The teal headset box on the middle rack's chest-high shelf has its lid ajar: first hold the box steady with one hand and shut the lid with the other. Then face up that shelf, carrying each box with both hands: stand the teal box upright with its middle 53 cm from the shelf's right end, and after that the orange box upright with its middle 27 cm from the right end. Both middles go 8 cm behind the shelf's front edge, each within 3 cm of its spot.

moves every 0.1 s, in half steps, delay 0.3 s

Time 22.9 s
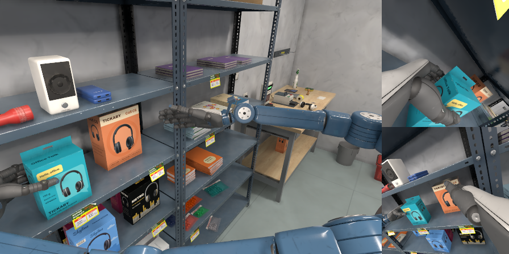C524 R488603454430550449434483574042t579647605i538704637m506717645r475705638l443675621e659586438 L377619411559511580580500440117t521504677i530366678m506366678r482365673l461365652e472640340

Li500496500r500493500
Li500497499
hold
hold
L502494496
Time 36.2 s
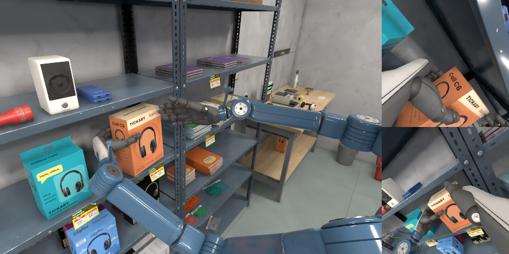C524 R483594461422532446442496581043t579647605i538704637m506719643r475705638l443675621e655588436 L431610470542497591591501458101t522499677i529375679m506378678r482378673l461373655e521676378

R494512504484508503500 L503494488500492500500t501500500i500498500m500499500l500498499
R492512503482508503500 L499492482500484500500t501503500i500496500m500496500r500496500l500496499
R493510508482508503500 L492490473500480500500t501507500i500490500m500490500r500490500l499489496
R497508508484508503500 L490490471500480500500t501509500i500489500m500484500r500485500l499486494
R498506506488506503500 L492490469500478500500t500510498i500491500m500483500r500482500l499488494
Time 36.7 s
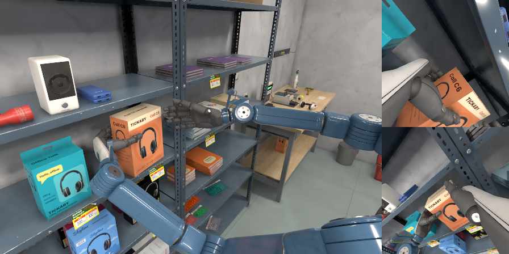C524 R486595462420526447445502584042t579647605i538704637m506718645r475705638l443675621e658588437 L432610470541497591591501459106t521502677i530374679m506376678r482377673l461372655e523677378

R496504506490506503500 L502490470502474500500i500492499m500486499r500485500l500491495
R498504504490506501500 L522490476502472500500t499503499i500494499m500491499r500491499l500494497
R500504502492506501500 L541490485500470500500i500493499l500498499
R500502502494504502500 L553488494500468500500i500495499l500499500
R502500500494502500500 L554488504502466500500r500499500
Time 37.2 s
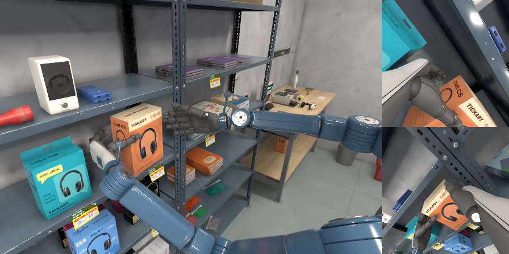C524 R482598465415515449451515586042t579647605i538704637m506718645r475705638l443675621e656590436 L428609462519497598598500481136t522515676i530359679m506355678r482354673l460356647e531681379

R502498498 L545490515502466500500
R502496496500502500500 L536492523500466500500
L528492528496468500500e592466555
L520492526496472500500e565472539
L511494515e531484520
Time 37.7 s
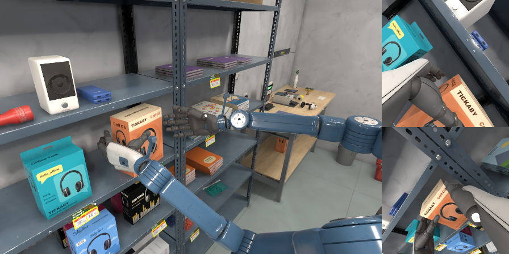C524 R482600467414511450453520586042t579647605i538704637m506718645r475705638l443675621e655590436 L437607461488497599599500512136t521516675i530352677m506351677r482350672l461354647e558682390

L506496504498496500500e508494507
L502494498500500500500
hold
R500498498 L506496498
R491498507502500500500 L510496501e498502496
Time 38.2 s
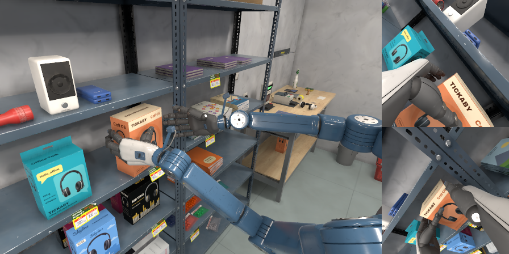C524 R481600467414511451453520586042t579647605i538704637m506718645r475705638l443675621e654589436 L440606466469500595595501531136t521516675i530351677m506351677r482350672l461355647e572676399

R483500511504498500500 L514496505502500498500e498506494
R477502510 L512498507e497508492
R478502500502500502500 L513498513e495508492
R485498489502500504500 L515496517e495506492
R495496482 L517494517e496506494
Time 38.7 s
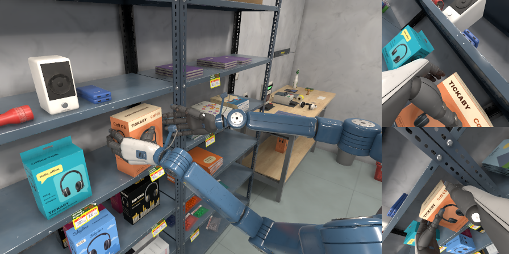C524 R479600469414512450453519586042t579647605i538704637m506718645r475705638l443675621e650593434 L442606467470500595595500530136t521516675i530351677m506351677r482350672l461355647e573677398

R500494480500498502500r500500501 L517494513e492506493
R500490480m500499501 L515492511m499503501e488506493
R497484482i500497503r501499502 L509486509i500504502m499505502e481506493
R497476482i500497504 L508480505i500506502m500507502r500502501e472504494
R497468482i501496505m501496504r501499501 L506474502m500508502e468502494
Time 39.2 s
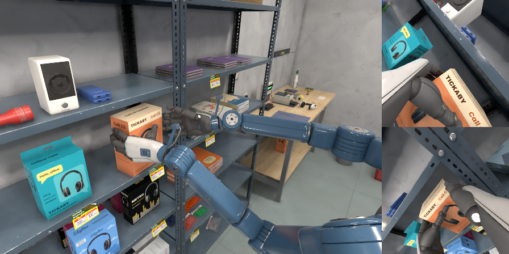C524 R475601469414511450452517586044t579647605i538706635m506720643r474707637l443675621e646597431 L444606471469500595595499531136t521516675i530348676m506347677r482349672l461355647e572679395

R500468480i502495506m501496505 L508472503i501506502m501508501e472500496
R500476480m502495505 Lm501508501e480500498
Ri502494507m502495506r501497503 L510492503i501505502m501508501r500501500
Rr501497503
Ri502494507r501497503 Lm500508501
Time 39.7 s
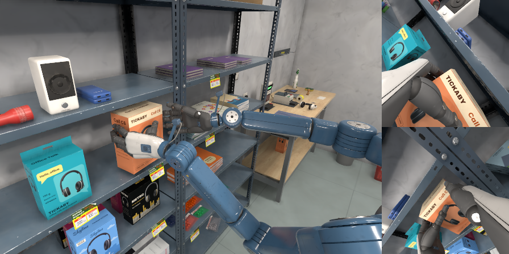C524 R475597469413511451454518587044t579647605i537706634m505720642r474707637l443675621e646592432 L444602471468500595595499532136t521516675i529350676m505348678r482350673l461355647e567680394

Ri502494507m502495505
R494492469502490502500 L502494498r501500500e475508484
R491492461504488504500 L493494489500506502500i500506502m501509502e445520464
R486494451504486504500i501494506m502496505r500498502 L483496481500510502500m501510502e416530443
R482494444504486504500m502495506 L476496474500514500500r499500500e401530430
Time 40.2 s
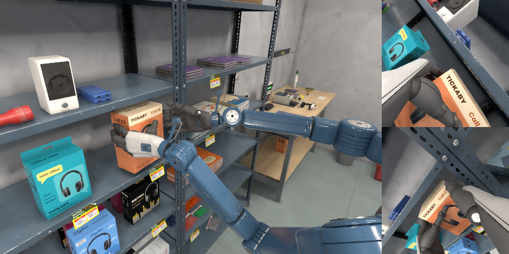C524 R475597469413511452454518587042t579647605i538704637m506718644r475705639l443675621e646591432 L444601471468500595595499532136t521516675i530350677m505349677r482350673l461355647e567680394

R480492440502486504500m502496505 L472494470500514500500r499500500e398526422
R481492438502484504500r500499502e464544475 L474494470500514502500i500507502m501511501e407518429
R482494441502484504500e462544475 L478496472500514502500e426510442
R484494445502484504500r500501500e462544475 L480496474500512500500e441504453
R486498451502484504500r500501499e462544475 L485502481500510500500m500511501e459504461
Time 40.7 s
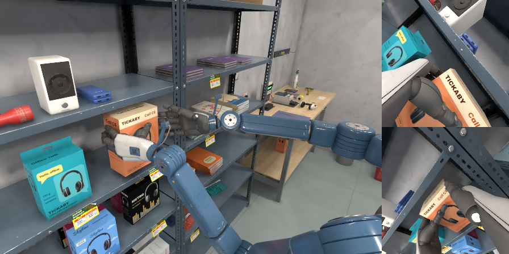C524 R472597461415510449450515585042t579647605i538703638m506718645r475704640l443675621e645594431 L437601464474500597597499526136t521516675i530350677m506349678r482350673l461355647e547686380

R489508459r500501499e464540477 L491512487500508502500e478508468
R492510467r500501498e470542478 L498518496
R494506471i502496505e467542479 L504516500m500511502
R496502476e467542479 L510508505
R496494478i501497504e470546478
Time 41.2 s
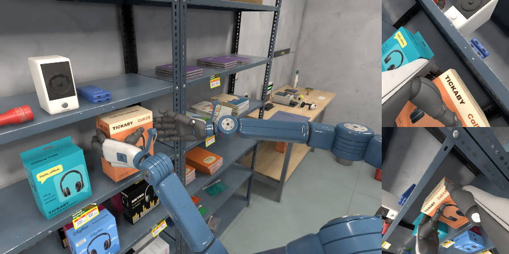C524 R469600454416508446447514584042t579647605i538703638m506718644r475705640l443675621e643594430 L431603458480500598598500520136t521516675i530351677m506350678r482350673l461355647e535689368

Rm500495506e472544478 L510496505
Li500507502
R496492478i500497504
R501492484i500497503m500494506 L506496500m501511501
R511492493i499496504m499494507 L502496496i500507502
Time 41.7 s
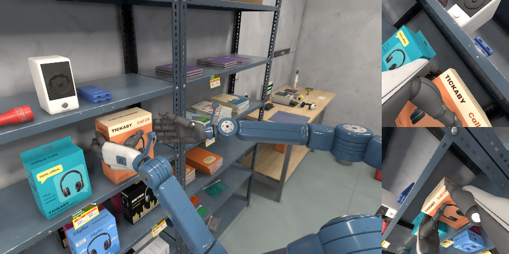C524 R469602453416508446447514584042t579647605i539703638m507719644r475705638l443675621e643595430 L430606458480500598598500520136t521516675i530351677m505350678r482350673l461355647e536690366

R518492501i499496504 L498496494i500507502
R521492510i499499501 L499496492
R526494506502492500500 L505496488500500500500i500505502m500505501
R532496496504494496500i500503497m500497503 L513496485500494500500i500505501m500502500
R541496485506494494500i500503496m500502497 L526494480500488500500i500495499m500498500
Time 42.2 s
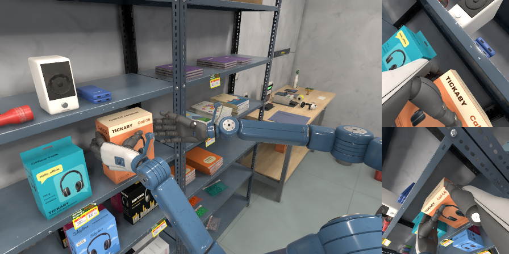C524 R471602455418509444445513583039t579647605i538700642m506715648r475705638l443675621e644597430 L429606457481500598598500519136t521516675i530356678m506357678r482350673l461355647e535690365

R554494482511492491500m500505494e539472521 L540494473500486500500i500492497m499493499e543512513
R564496481515492489500e546462524 L551494464500486500500i500488496m499492499e529522482
R568496479515490487500e552456522 L558496452500488500500i500493498e510528449
R566500475515490485500e549460518 L561498440m500497500e487532411
R560498476515490487500e543468513 L565500435e481530400
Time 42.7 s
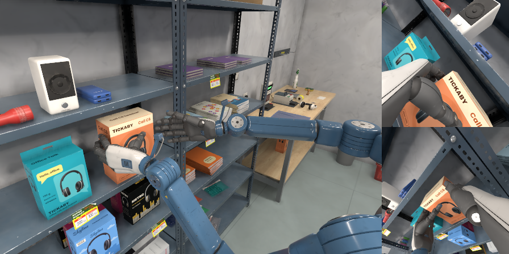C524 R481603453421516441442511580041t579647605i538703638m506716646r475705638l443675621e653594435 L435606452472500596596500528136t521516675i530358679m506355678r482350673l461355647e542692367

R552498482513492489500e535476511 L561498434500506500500e492526415
R547500486511492489500e529490508 L557496440500510500500e501520432
R541500489509494491500e521502508 L548496453500512502500
R533500492506494494500 L537498465500510502500
R521498494504496496500 L522498478
